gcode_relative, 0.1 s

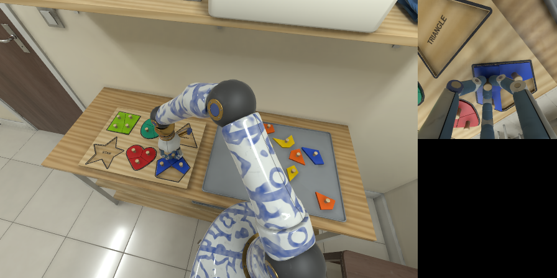R 390 400 800, -1 -1 -100, -98 -21 1, 8, tips 0 -11 146, 10 6 146, -11 6 146. Base. Camera 11 165 1526, 56 11 -82, 20 -98 0

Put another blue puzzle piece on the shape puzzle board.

G91 G1 X0.7 Y-0.2 Z-2.3 A0.0 B0.0 C0.0 S0.0
